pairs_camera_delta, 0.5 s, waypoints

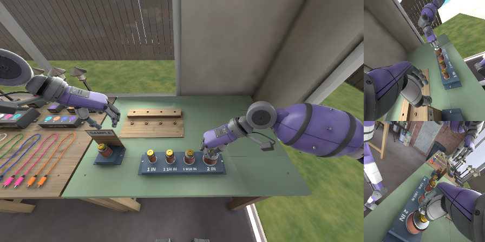R 111 126 467, -1 68 74, -100 1 -3, 0, tips 23 49 120, 24 57 125, 6 54 124, -10 43 56. L -254 11 406, -1 67 74, -94 25 -23, 31, tips 15 -24 125, 24 -70 125, 6 -70 125, -10 -41 66. Base. Head 0 48. Camera 527, 0 -67 -74

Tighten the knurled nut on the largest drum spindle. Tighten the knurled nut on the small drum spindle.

R: position x=+8 y=-5 z=+4 rotation rx=+0.4 ry=+18.3 rz=+19.2 grip=+30 thumb thumb_x=-9 thumb_y=-27 thumb_z=+4 index index_x=+0 index_y=+14 index_z=+1 middle middle_x=+1 middle_y=+14 middle_z=+2 ring ring_x=+0 ring_y=+0 ring_z=+9 | L: position x=+1 y=+0 z=+0 grip=+1 thumb thumb_x=+0 thumb_y=+0 thumb_z=+0 index index_x=+1 index_y=+1 index_z=+0 middle middle_x=+0 middle_y=+0 middle_z=+0 ring ring_x=+0 ring_y=+0 ring_z=+0 | base forward=+0 left=+0 turn_left=+0.0
